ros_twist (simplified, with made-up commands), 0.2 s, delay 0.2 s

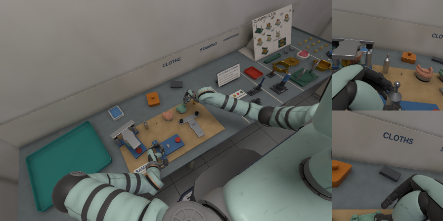R 550 -114 105, 25 40 -88, 86 -52 0, 5, tips 13 27 104, 13 52 105, 6 37 62. L 372 150 86, 27 -76 -59, -94 -34 0, 16, tips 13 -25 104, 20 -53 105, 5 -54 105. Base. Camera 63 234 827, 54 -25 -80, -50 -86 -8

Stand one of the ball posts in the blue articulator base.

right_twist: {linear: {x: 0.000, y: 0.000, z: 0.000}, angular: {x: 0.00, y: 0.00, z: 0.00}}
right_gripper: {position: 0.005}
right_thumb: {thumb_x: 0.000, thumb_y: 0.000, thumb_z: 0.000}
right_index: {index_x: 0.000, index_y: 0.000, index_z: 0.000}
right_middle: {middle_x: 0.000, middle_y: 0.000, middle_z: 0.000}
left_twist: {linear: {x: -0.046, y: 0.015, z: 0.005}, angular: {x: 0.00, y: 0.00, z: -0.22}}
left_gripper: {position: 0.001}
left_thumb: {thumb_x: 0.000, thumb_y: 0.000, thumb_z: 0.000}
left_index: {index_x: 0.000, index_y: 0.000, index_z: 0.000}
left_middle: {middle_x: 0.000, middle_y: 0.000, middle_z: 0.000}
cmd_vel: {linear: {x: 0.000, y: 0.000}, angular: {z: 0.00}}
